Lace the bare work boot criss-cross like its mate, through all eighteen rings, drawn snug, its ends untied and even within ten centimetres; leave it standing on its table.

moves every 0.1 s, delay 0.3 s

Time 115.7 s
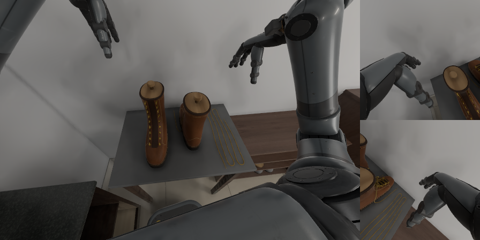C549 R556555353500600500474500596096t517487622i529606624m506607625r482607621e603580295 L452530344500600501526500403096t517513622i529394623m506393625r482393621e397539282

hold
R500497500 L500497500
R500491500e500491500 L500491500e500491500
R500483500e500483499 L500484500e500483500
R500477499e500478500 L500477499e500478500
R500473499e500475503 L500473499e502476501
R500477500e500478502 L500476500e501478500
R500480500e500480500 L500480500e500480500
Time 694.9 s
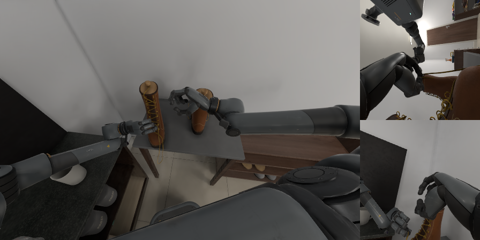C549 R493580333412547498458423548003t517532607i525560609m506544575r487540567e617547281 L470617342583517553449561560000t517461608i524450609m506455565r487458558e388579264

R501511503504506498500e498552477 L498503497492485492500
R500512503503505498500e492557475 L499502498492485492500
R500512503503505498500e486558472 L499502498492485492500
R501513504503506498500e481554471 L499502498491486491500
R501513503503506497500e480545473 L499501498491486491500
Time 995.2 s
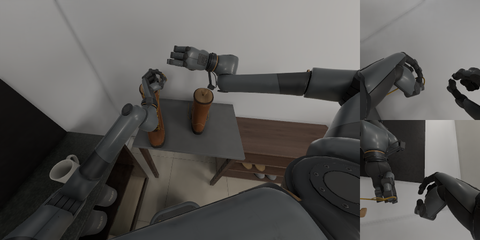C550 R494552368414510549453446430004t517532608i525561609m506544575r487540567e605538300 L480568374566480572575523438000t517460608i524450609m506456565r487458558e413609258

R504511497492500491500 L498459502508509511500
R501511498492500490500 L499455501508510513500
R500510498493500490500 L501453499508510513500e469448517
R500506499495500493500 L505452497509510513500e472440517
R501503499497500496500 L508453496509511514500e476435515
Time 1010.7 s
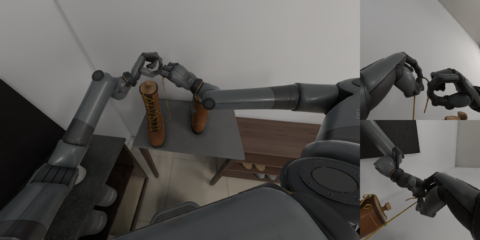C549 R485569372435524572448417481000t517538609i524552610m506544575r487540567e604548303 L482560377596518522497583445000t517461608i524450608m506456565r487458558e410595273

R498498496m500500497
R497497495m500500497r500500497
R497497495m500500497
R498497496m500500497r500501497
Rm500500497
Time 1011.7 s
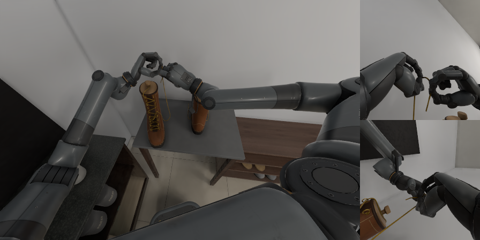C549 R484568370435524572448417481000t517539608i524552610m506544565r487542558e604547302 L482560377596518522497583445000t517461608i524450608m506456565r487458558e410595273

Lt501498498i500500499m500500502r500501502
Lt501503499i501494500m500500506r500501505
Lt500506499i501490500m500499507r500501505
Lt501507500i501491501m500500506r500500506
Lt500505500m500500505r500501505
Lt500502500
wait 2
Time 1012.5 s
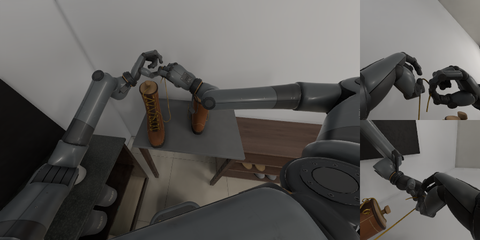C549 R484568370435524572448417481000t517539608i524552610m506545565r487542558e604547302 L482560377596518522497583445002t517467607i525441609m506456572r487459564e410595273

hold
hold
L498500500500500502500
L494500499499500504500
R500501498499500501500 L489500497498500508500
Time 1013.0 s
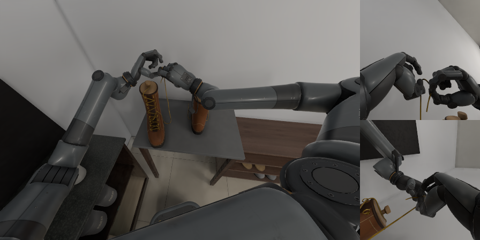C549 R484568370435524572448417481000t517539608i524552610m506545565r487542558e604547302 L482560377596518522497583445003t517468607i525440609m506456575r487460567e410595273

R501503496499500502500 L484501495497499512500
R503507490497499505500e502501498 L480503494496497514500e466473491
R505511484494499509500 L480507494494494513500
R507515478491499512500 L482511493494490511500
R508519475490499514500 L485516493494487508500
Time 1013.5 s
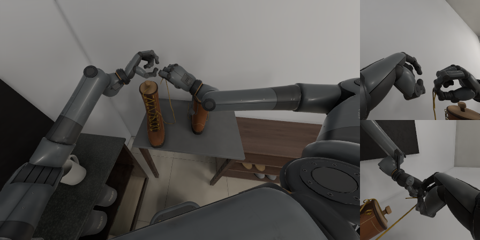C549 R485569369434524572450415482000t517539608i524552610m506545565r487542558e604547302 L476561376592532522486580442003t517468607i525440609m506456575r487460567e402590272

R508518476490500514500 L488517493495486505500
R506517479491501513500 L492516492497487503500
R505517479491501512500 L491517492498488503500e481428492
R506518479490502513500 L485519493499486502500
R506520481489503515500 L481521493500484502500
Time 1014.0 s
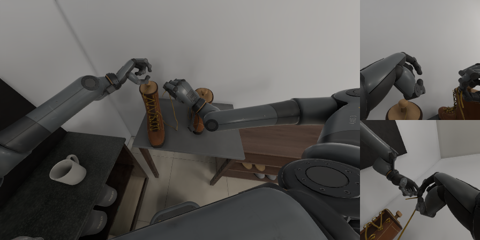C549 R488577357429519567471404497000t517539608i524552610m506545565r487542558e606552300 L467569373580548536488571431003t517468607i525440609m506456575r487460567e384572263

R503524486488503515500 L482523492501485502500
R500526491488504514500 L484524492502487502500
R498528496488505514500e486532504 L485523492503489502500
R498530499488505514500e484531504 L485522492504491501500
R498530500488506513500 L485523493505492500500
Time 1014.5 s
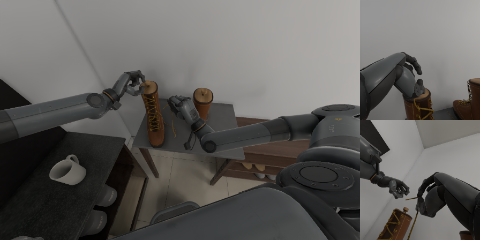C549 R490589347428513568498401517000t517539608i524552610m506545565r487542558e605564299 L458579370566550556504572431003t517468607i525440609m506456575r487460567e378544260

R498528500488507512500 L485523493506494500500
R498528500488507512500 L485522493507496499500
R498527500488508512500 L484522493508497499500
R497526501488508512500 L484522493508499499500
R495522503487508511500 L484523493508501498500
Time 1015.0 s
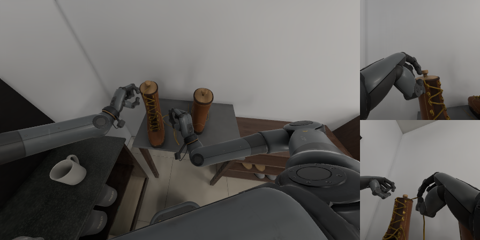C549 R490605347433511573525410537000t517539608i524552610m506545565r487542558e597582300 L450592366556545570514578439003t517468607i525440609m506456575r487460567e377551256

R491516506487509511500e479521499 L484523494508503497500
R488509510487509511500 L484523494508505497500
R484503515487510510500 L483523494508506496500
R482500517487510509500 L485522495507507496500
R482497518487510509500 L491519498506507497500
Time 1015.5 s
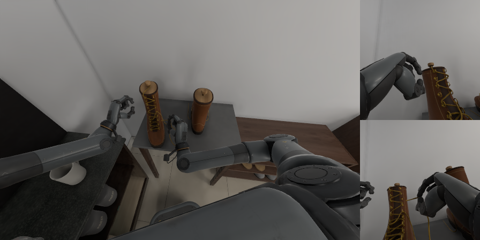C549 R487617349442514580551429549000t517539608i524552610m506545565r487542558e587597298 L441603363558532575516586451003t517468607i525440609m506456575r487460567e376563252

R482496517488509509500 L498514502504506498500
R481496515490508508500 L507509506502504499500
R480496512492506505500e470505504 L513505510
R480496508495504503500e473502505 L516503512
R482497505 L515502511
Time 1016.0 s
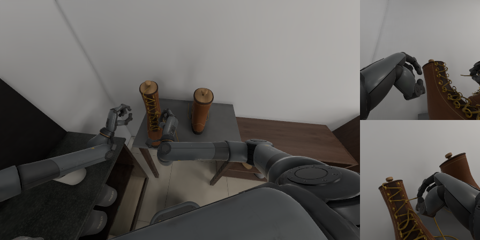C549 R478617358454524585571452552000t517539608i524552610m506545565r487542558e572605298 L436613361569521570515589458003t517468607i525440609m506456575r487460567e380572254

R486498502 L511502508500500500500
R492498501 L506501504
R497499500 L503500501
hold
L500500500
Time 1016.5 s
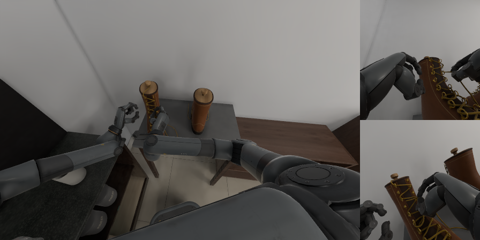C549 R468615362457527586575458551000t517539608i524552610m506545565r487542558e559607300 L444615367569520569515590458003t517468607i525440609m506456575r487460567e384577260

hold
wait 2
R501500500501500497500
R502500501502500494500
R503500502504499490500
R504501502506498487500
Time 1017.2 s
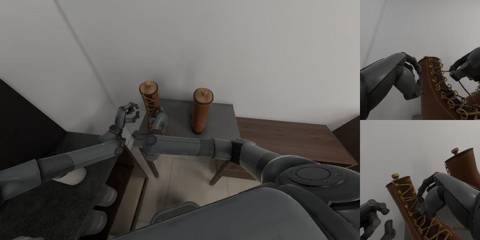C549 R468615362457527586575458551000t517539608i524552610m506545565r487542558e558607300 L444615367569521569515590458003t517468607i525440609m506456575r487460567e384577260

R504501502507497485500e509490509
R504500503507498485500
R503501504506498487500
R501502505504499491500
R499502506502499495500
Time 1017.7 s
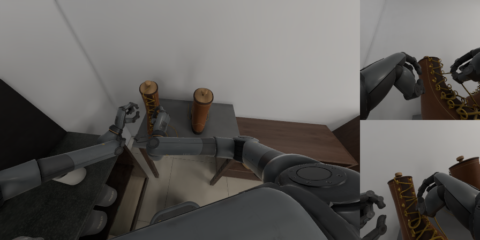C549 R470616363460528587563440549000t517539608i524552610m506545565r487542558e561604303 L444615367569521569515590458003t517468607i525440609m506456575r487460567e384577260

R498502506
R498502505
R499501503
hold
hold
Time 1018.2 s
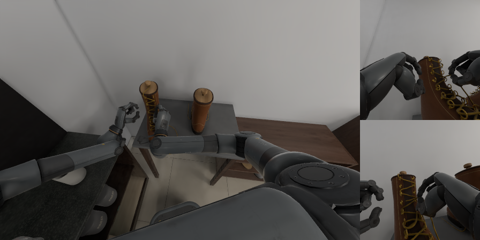C549 R470617366462529588552428546000t517539608i524552610m506545565r487542558e563602305 L444615367569521569515590458003t517468607i525440609m506456575r487460567e384577260

hold
R500499501
R499499502
R499500503
R499500502
hold
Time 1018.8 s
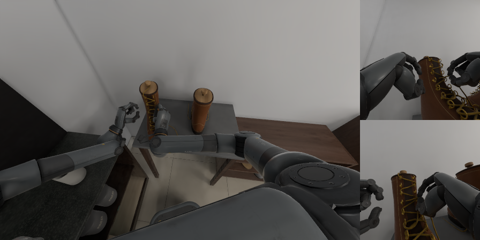C549 R470617367462529588552428546000t517539608i524552610m506545565r487542558e562602305 L444615367569521569515590458003t517468607i525440609m506456575r487460567e384577260

R500500501
R500500501
hold
hold
R499500499500502500500 L501500500502498501500
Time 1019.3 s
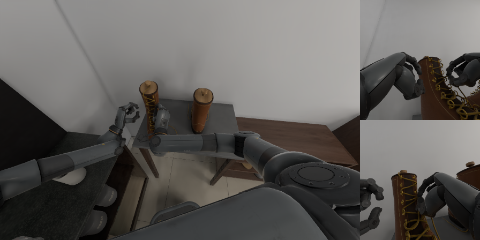C549 R470617368462529588552428546000t517539608i524552610m506545565r487542558e562602305 L444615367569521569515590458003t517468607i525440609m506456575r487460567e384577260

R499500499500503499500 L502500499504497504500
R498500499500504499500 L503500498506494507500
R497499499501504499500 L503500499508492509500
R496499500501503499500 L504501499508493508500
R495501501500502499500 L504501499507495507500
R496501501 L502501499505496505500
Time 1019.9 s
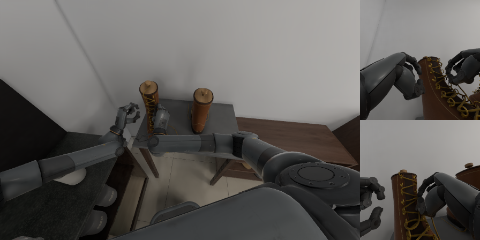C549 R469617368466529589553428544000t517539608i524552610m506545565r487542558e559602305 L444615367564520574512593464003t517468607i525440609m506456575r487460567e384578259

R496500501
R495500501500499500500
R494501501500498501500
R494502501500498501500e497497503
R494502502499497501500
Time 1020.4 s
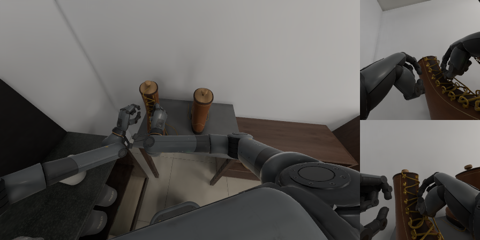C549 R467617368469529591554427542000t517539608i524552610m506545565r487542558e556603305 L445615366555519581505597475003t517468607i525440609m506456575r487460567e385581259

R493501502499497501500
R494500502500497501500
R495500501
R497501501500498500500
hold
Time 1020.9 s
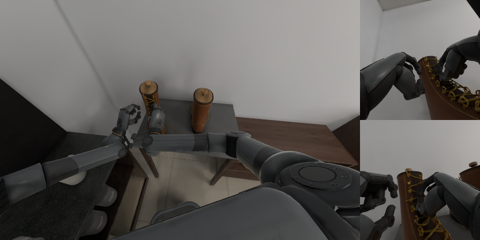C549 R464618369465529589553428545000t517539608i524552610m506545565r487542558e554602305 L445615366555519581505597475003t517468607i525440609m506456575r487460567e385581259

R500500500
hold
Rt501504498i500496498r500500501
Rm500499502r500500502
Rr500499502
Rm500499503r500499502 L501500500t500498500i500501499
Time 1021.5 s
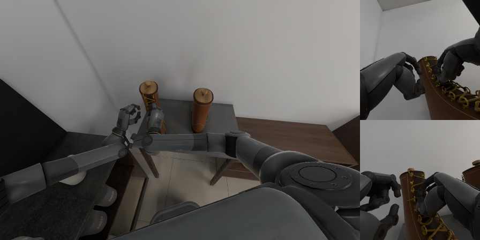C549 R462618370462529588552428546000t517539608i524552610m506545565r487542558e553602306 L445615367555519581505597475003t517468607i525440609m506456575r487460567e385581259

L505500502500501501500t500499500i500501500
L509500504500502502500e502497506
L512500506499502503500e503497508
L514500508499502503500e505499509
L512501509499501503500
L508502509
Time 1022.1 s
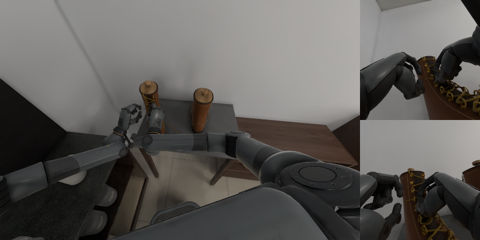C549 R462618370462529588552428546000t517539608i524552610m506544568r487541560e554602306 L447615367556519581503597475002t517467607i525440609m506456575r487460567e386580260

L505502506
L503501503
hold
L501500501
hold
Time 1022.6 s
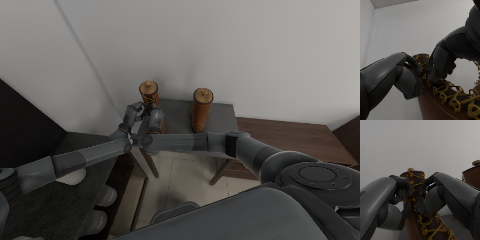C549 R462618370462529588552428546000t517539608i524552610m506544568r487541561e554602306 L453616371557522579499596474002t517467607i525441609m506456575r487460567e389581264

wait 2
Lt500498500i500503499
Rm500500499 Lt500496500i500505500
Lt500496500
Rr500500499 Lt500496500i500505500
Ri500495497 Lt500497500i500505500
Lt500497500i500505499
